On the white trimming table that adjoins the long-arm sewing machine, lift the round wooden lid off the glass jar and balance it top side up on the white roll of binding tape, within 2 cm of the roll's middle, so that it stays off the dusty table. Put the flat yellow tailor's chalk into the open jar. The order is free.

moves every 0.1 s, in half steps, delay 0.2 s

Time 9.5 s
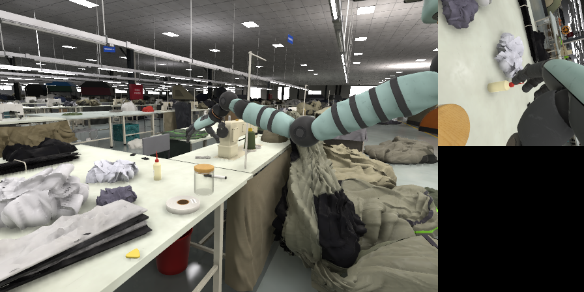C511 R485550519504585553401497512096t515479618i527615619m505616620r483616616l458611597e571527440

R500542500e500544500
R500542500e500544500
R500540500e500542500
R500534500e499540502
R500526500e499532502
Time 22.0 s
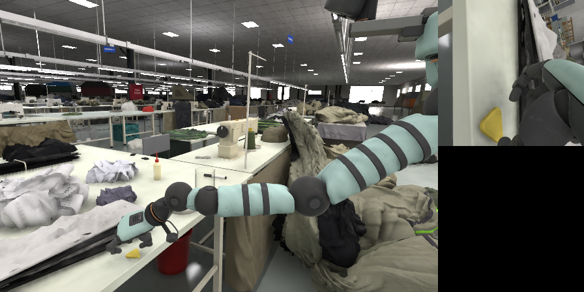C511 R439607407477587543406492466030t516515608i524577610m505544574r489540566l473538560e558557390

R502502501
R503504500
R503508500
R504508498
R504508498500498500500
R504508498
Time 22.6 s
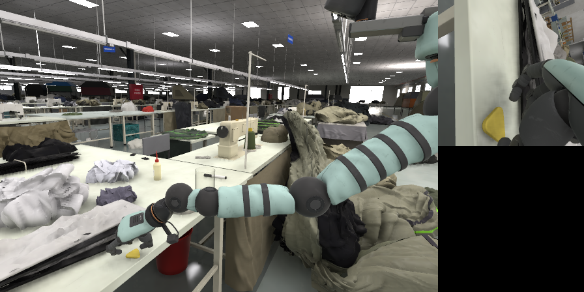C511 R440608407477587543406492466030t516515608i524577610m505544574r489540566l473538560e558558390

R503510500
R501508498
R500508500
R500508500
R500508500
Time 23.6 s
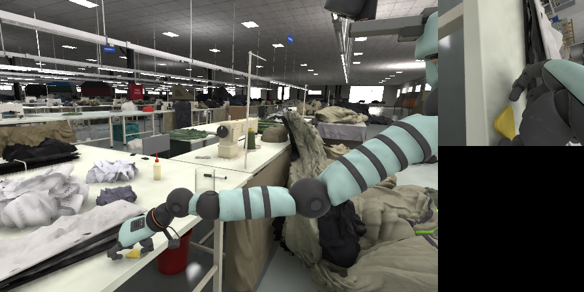C511 R440611407477587543406492466030t515515608i524577610m505544574r489540566l473538560e559558390

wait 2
Ri500499500
Rt500504500i500496500
Rt500505500i499495500
Ri499495500
Rt500505500i500495500
Ri500495500
Rt500503500i500495500
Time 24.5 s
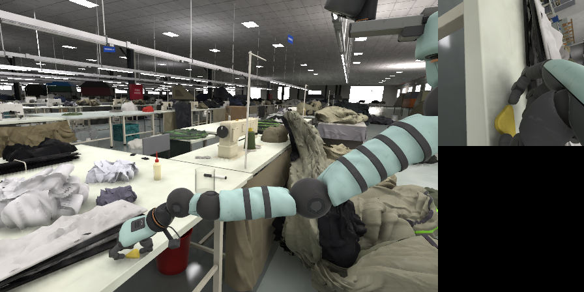C511 R440611407477587543406492466023t515520608i523571610m505544574r489540566l473538560e559558390

Rt500500499i500498499l500500499
R501502498t501502499i500496498m500500497r500500497l500500497
Rt501503499i500497498
Rt501505499i500496498m500500497r500500497
Ri500495499m500500497r500500497l500500498
Rm500500497l500500498
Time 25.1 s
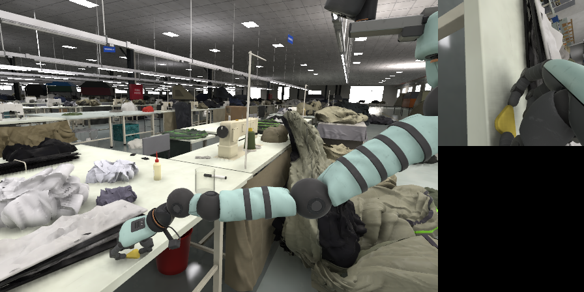C511 R440611407477587543406492466020t515522608i523569609m505544571r489540563l473538557e559558390

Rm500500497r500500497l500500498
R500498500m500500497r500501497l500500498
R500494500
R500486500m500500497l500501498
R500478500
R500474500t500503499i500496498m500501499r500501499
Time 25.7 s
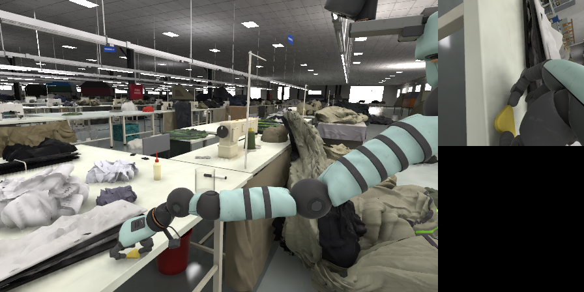C511 R441610407477587542406492466019t515522608i523569610m505544566r488541558l473538554e559559390

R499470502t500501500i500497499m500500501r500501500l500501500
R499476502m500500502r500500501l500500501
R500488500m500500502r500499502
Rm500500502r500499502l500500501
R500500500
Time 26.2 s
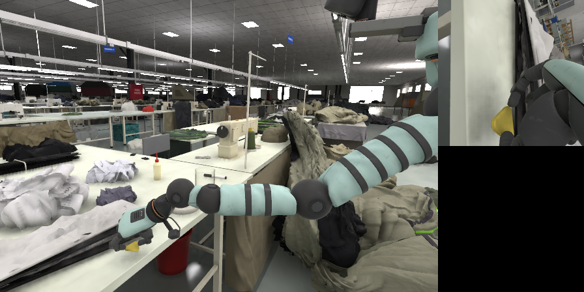C511 R440604407477587543407492465019t515522609i523568610m505544566r488542558l473539553e559559390

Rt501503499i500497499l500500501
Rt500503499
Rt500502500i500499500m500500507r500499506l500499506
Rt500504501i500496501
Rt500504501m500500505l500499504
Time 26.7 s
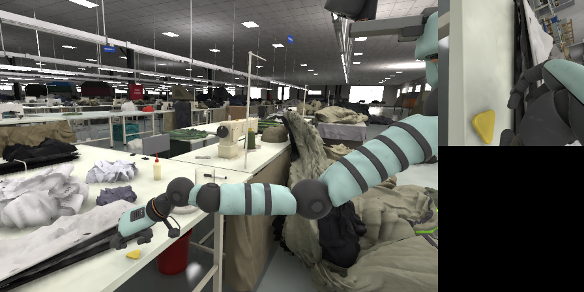C511 R440603407477587543406492466014t516525608i523565609m505544567r488541560l473539554e559559390

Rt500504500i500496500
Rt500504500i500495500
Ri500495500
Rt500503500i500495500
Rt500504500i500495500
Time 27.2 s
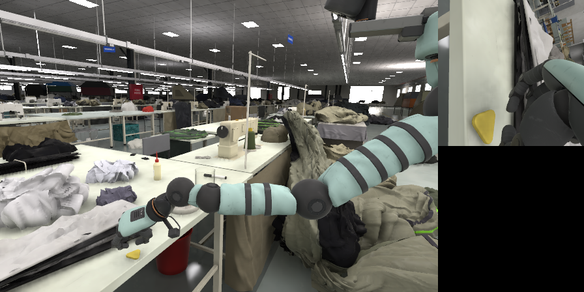C511 R441603407477587543406492466007t516530608i522560610m505544574r489540566l473538560e559559390

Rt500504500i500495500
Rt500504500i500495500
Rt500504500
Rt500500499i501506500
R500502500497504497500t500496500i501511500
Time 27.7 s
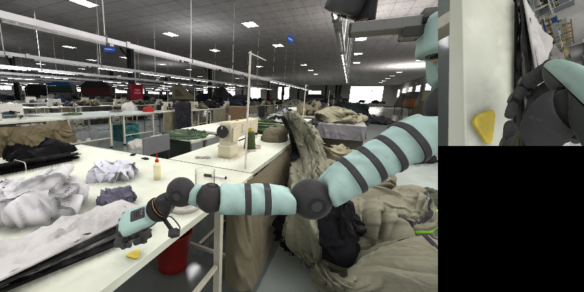C511 R441603407477587543406492466000t516536609i521551610m505544574r489540566l473537560e559559390

R500504500494510498500t499491500i501513500
R498504499494514498500t500489500i501512500
R501508498493518497500t500489500i501511500
R501508498490522497500t500490501i501510500
R500508500488522496500t500493501
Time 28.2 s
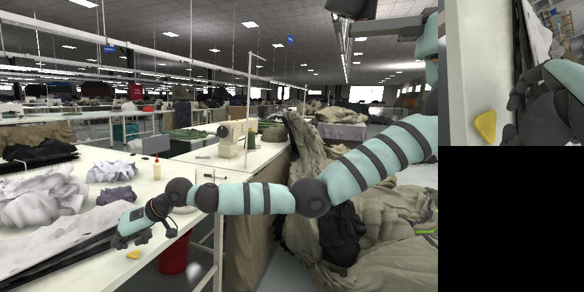C511 R441605407482590541404492474013t515527608i523566610m505544574r489540566l473537560e557556389

R500506500490520497500t500496500
R500504500491518498500
R501506498494514498500
R502504501497508497500t500499500i500501500
R500500500498504499500t500497500i500503500
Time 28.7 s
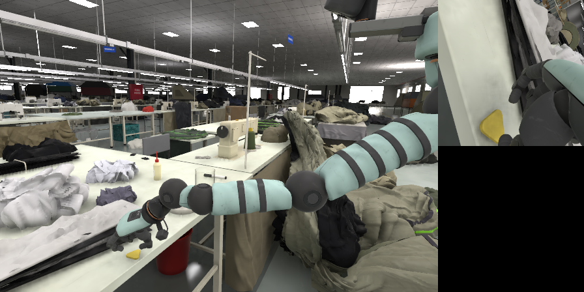C511 R441606406491593535401493492025t515519609i523574610m505544574r489540566l473537560e554552387

hold
hold
Ri500501500
hold
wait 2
R500502500
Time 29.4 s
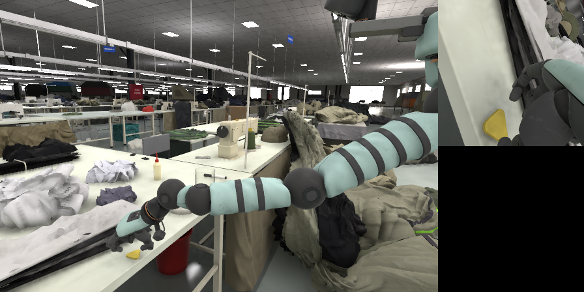C511 R441607406493594533400494496030t515516609i524577610m505544574r489540566l473537560e553550386

R499504502
R499506502
R499508502
R500510500
R499508502
R499506502
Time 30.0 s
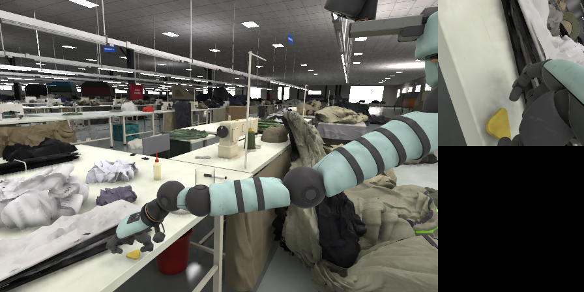C511 R441609406493594533400494496030t515516609i524577610m505544574r489540566l473537560e553550386

R500508500
R500510500
R500508500
R500506500
R500510500
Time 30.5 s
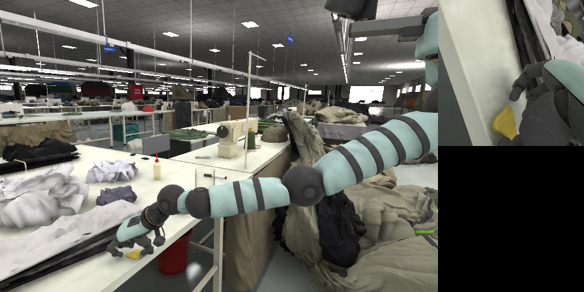C511 R441611407493594533400494496030t515516609i524577610m505544574r489540566l473537560e552549387

R500510500
R502500501
hold
R503500500t501499500
hold
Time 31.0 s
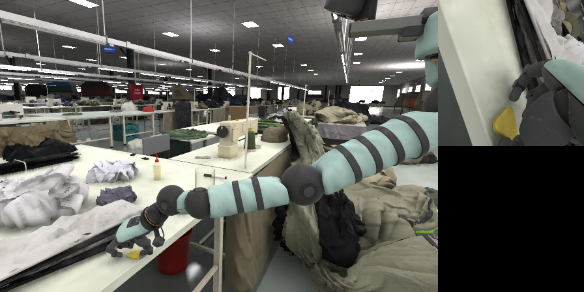C511 R441611407493594533400494496029t515516608i524577610m505544574r489540566l473537560e552549387

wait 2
Rt500502500i500498500
Rt500505500i500495500
hold
Rt500505500i500495500
Rt500504500i500495500
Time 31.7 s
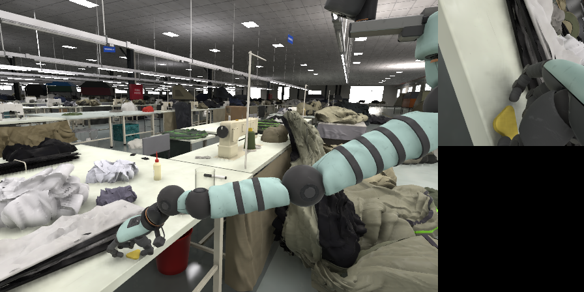C511 R441611407493594533400494496027t516517608i523575610m505544574r489540566l473537560e552549387

Ri500495500
Rt500499500i500499500
R500502500t500501499i500497498m500500499r500500499l500500498
Rt500503499m500500497r500500497
R500502500t501505499i500496499l500500497
Rm500500497r500500497
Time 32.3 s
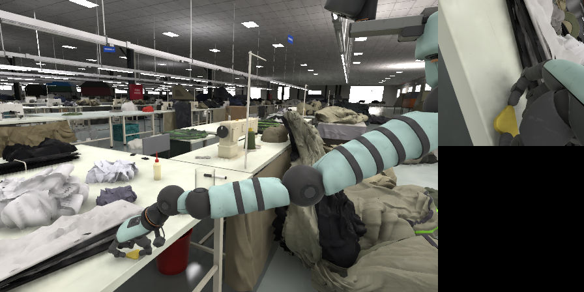C511 R441611407493594533400494496021t515520608i523570610m505544574r489540566l473537559e552549387

Ri500496499m500500497r500500497l500500498
Rm500500497l500500498
Rm500500497r500500497l500500498
hold
Rm500500497r500501498l500501498
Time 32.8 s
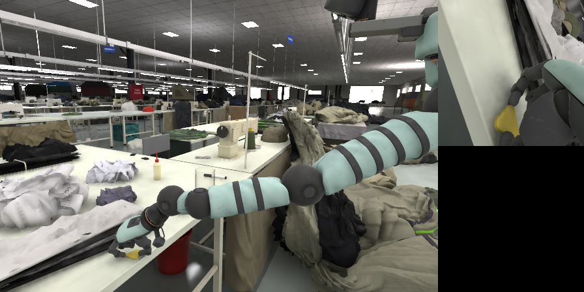C511 R441611407493594533400494496019t516522608i523569609m505544568r489540560l473537555e552549387

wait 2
R502496501m500501499r500501499l500501499
R502490501
R500482500
R498474499
R498470499
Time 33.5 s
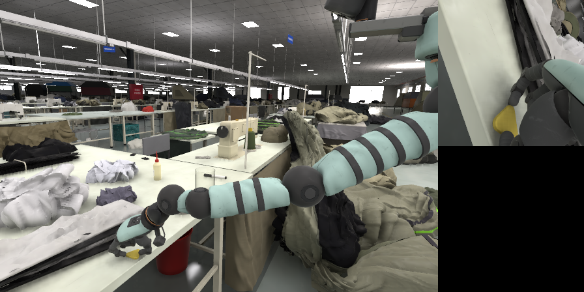C511 R441610407493594533400494496020t516522608i523569609m505545565r488542557l472539552e553550387

R500474500
R500484500
hold
R500500500
hold
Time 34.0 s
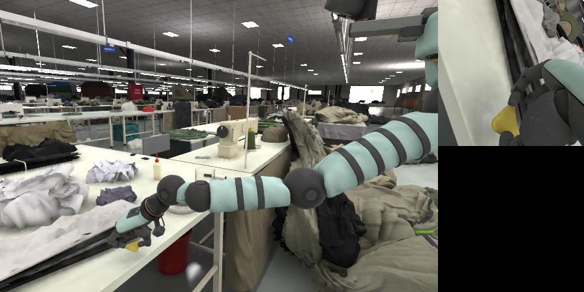C511 R441604407493594533400494496020t516522608i523569609m505545564r488542557l472539552e553550386

R502498504
R506488518
R514478534
R520466552503502500500
R524456566
R528448577503504500500
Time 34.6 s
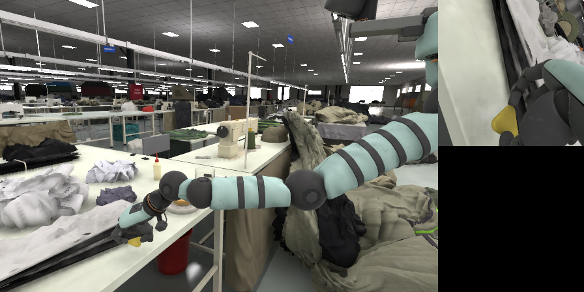C511 R443601412493594534400494496020t516522608i523569609m505545564r488542557l472539552e555554389

R530444584506504499500
R531444582506502499500
R532442585504504498500
R532442588504504498500
R532442585506504499500
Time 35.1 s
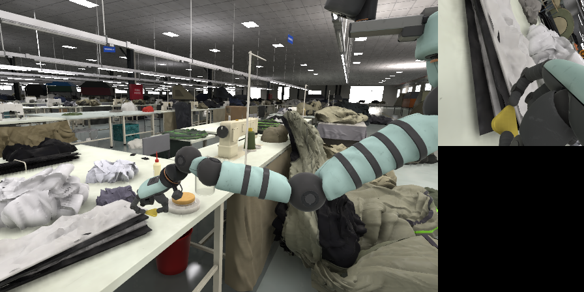C511 R450587431494593537400494498020t516522608i523569609m505545564r488542557l472539552e558557397

R532446585
R532452588504502498500
R534460595506504499500
R535468593504504501500
R537478594506504499500
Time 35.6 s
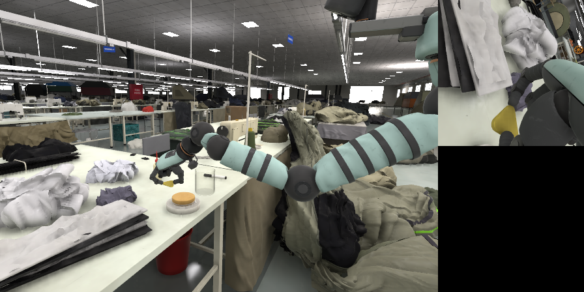C511 R460571458496591542400495501020t516522608i523569609m505545564r488542557l472539552e560554410

R537486600506504499500
R537494600504504501500
R539500601504504501500
R537500600506504499500
R537500600
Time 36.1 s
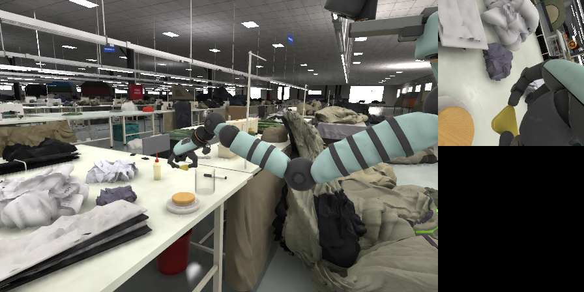C511 R470567482497589546400494504020t516522608i523569609m505545564r488542557l472539552e564553422

R537500600504502501500
R537506600506504499500
R535512593506504499500
R532518585504502501500
R529528572504502501500
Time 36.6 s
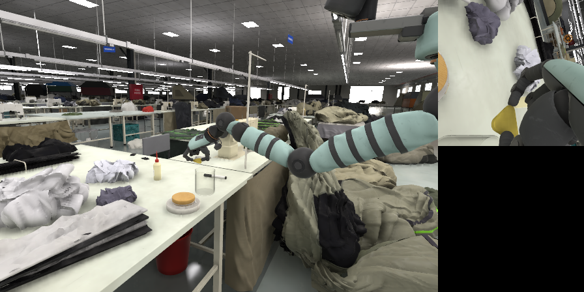C511 R481568512500586550400495508020t516522608i523569609m505545564r488542557l472539552e571546440

R520536555504502501500
R512534533
R508528519502502501500
R505516509
hold
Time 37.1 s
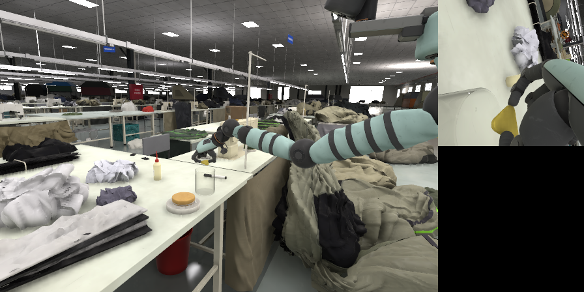C511 R487575528500585553401494509020t516522608i523569609m505545564r488542557l472539552e574543446

hold
R500516500
R498532499501500498500
R498534499
R498524499
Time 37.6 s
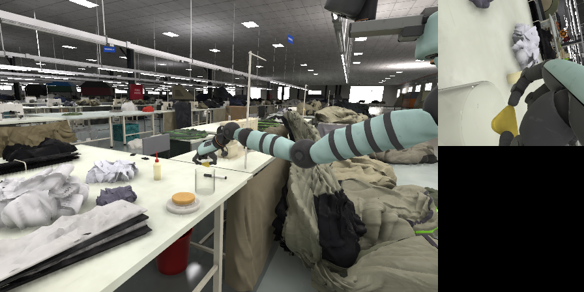C511 R487578529500585553401494510020t516522608i523569609m505545564r488542557l472539552e574543446

R500512503
R500504500t500504499i500497500
hold
R500500500
hold
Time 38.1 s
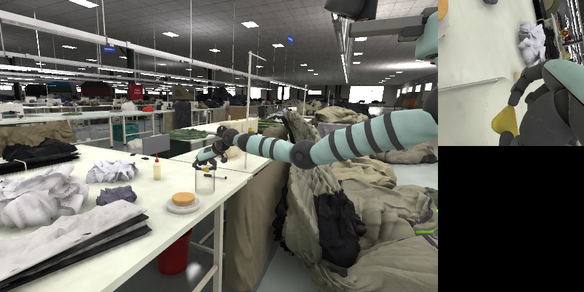C511 R487584529500584554401494510020t516522608i523569609m505545564r488542557l472539552e574544445

Rt500501500i500499500
Rt500499500i500500499
Ri500501500
Rt500499500i500501500
Rt500498500i500502500
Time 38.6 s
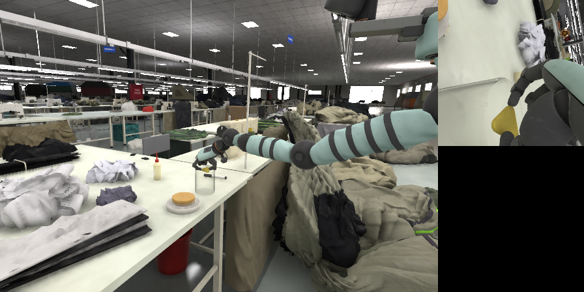C511 R487584529500584553401494510020t515522609i523569610m505545564r488542557l472539552e574544445

Rt500496500i500505500m500499503r500499503l500499502
Rt500498500m500499505r500499505l500499504
Rm500499505r500499505l500499504
Rm500500504l500499503
R500498500t500499500m500500504r500499503l500500503
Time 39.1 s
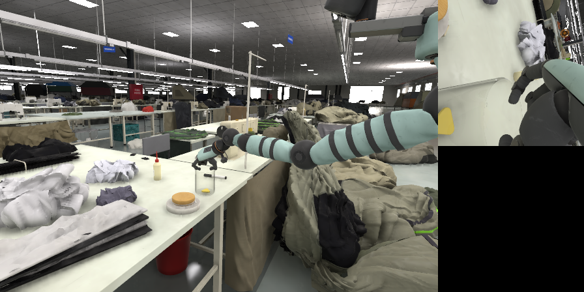C511 R487584529500584553401494510026t515518609i523574610m505544568r489541561l473538555e574544445

R501482498t500495501i500504501l500500502
R504462495t500493505i500507506m500500503r500500502l500500502
R513446487t500490510i500510510r500500502
R525440476t500489513i501511513
R532448470t500489510i500510509
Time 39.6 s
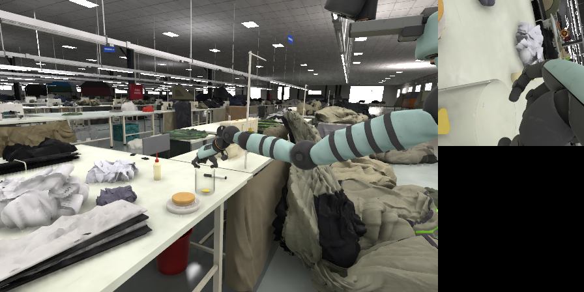C511 R488578528500584554401494510034t515513612i524580614m505544574r489540565l473538559e575546445

R532458470t501492506i501508505
R526468475
R517478483
R509488492t500498500
hold
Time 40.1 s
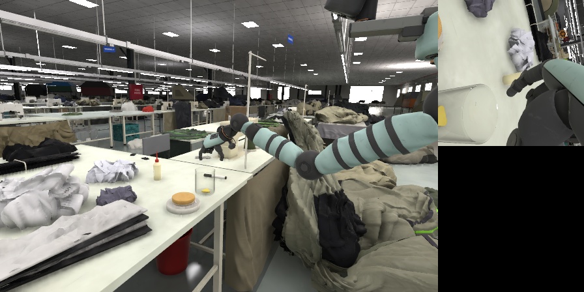C511 R495566521500584554401494510054t515500625i525594626m505544574r489540566l473538559e579552443

hold
hold
hold
hold
hold
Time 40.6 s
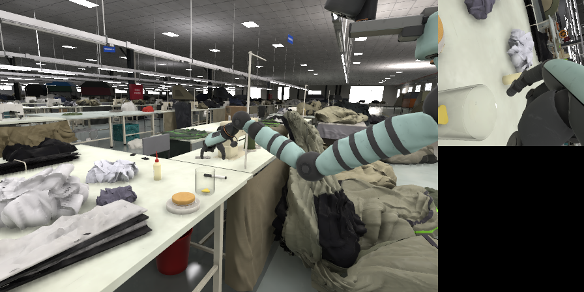C511 R496565520500584554401494510056t515498625i525595626m505544574r489540566l473538559e579553443

hold
hold
hold
hold
hold
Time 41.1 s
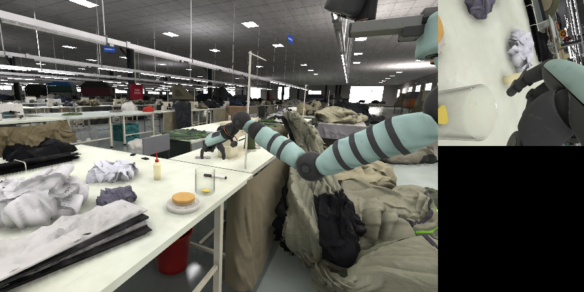C511 R496565520500584554401494510056t515498625i525595626m505544574r489540566l473538559e579553443

done
